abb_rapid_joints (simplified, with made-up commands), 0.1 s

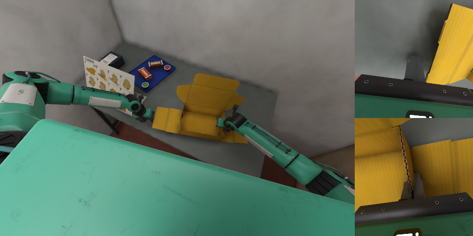R joints 33 31 -68 87 32 -57 49, 575 -132 19, 34 16 -92, 15 -98 -12, 2. L joints 57 54 -106 92 81 -34 45, 479 288 20, 5 -34 -94, 11 -93 34, 0. Torso joints 844. Base. Camera 118 19 817, 47 13 -87, 27 -96 0
T_ROB_R: MoveAbsJ [33.3,30.9,-68.0,86.9,31.6,-56.8,49.5], v10, fine, tool0;
T_ROB_R: g_MoveTo 2.3;
T_ROB_L: MoveAbsJ [57.0,54.0,-106.1,92.3,80.7,-33.6,44.7], v10, fine, tool0;
T_ROB_L: g_MoveTo 0.0;
Set_torso [843.7];
Set_base [0.0,0.0,0.0];

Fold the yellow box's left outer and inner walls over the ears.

T_ROB_R: MoveAbsJ [33.5,30.2,-68.5,86.9,29.9,-58.6,50.3], v30, fine, tool0;
T_ROB_R: g_MoveTo 0.2;
T_ROB_L: MoveAbsJ [58.2,53.1,-105.7,94.0,80.3,-34.7,46.9], v150, fine, tool0;
